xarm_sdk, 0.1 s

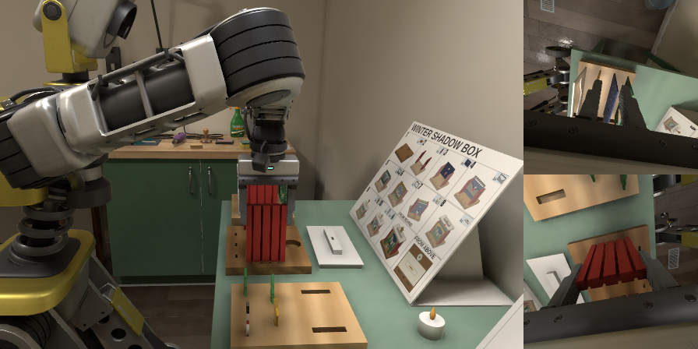R 374 -40 116, 0 0 -100, -100 8 0, 77. L 415 362 191, 0 1 -100, 100 -7 0, 26. Base. Camera 260 -723 409, 14 95 -29, 99 -14 2
right.set_servo_cartesian([373.9, -39.9, 116.0, -180.0, -0.1, -94.3])
right.set_gripper_position(598)
left.set_servo_cartesian([415.4, 361.7, 190.9, 179.8, -0.3, 86.0])
left.set_gripper_position(201)
base.move(0.0, 0.0, 0.0)

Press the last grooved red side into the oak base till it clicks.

right.set_servo_cartesian([373.9, -39.9, 109.6, -180.0, 0.0, -94.4])
right.set_gripper_position(521)
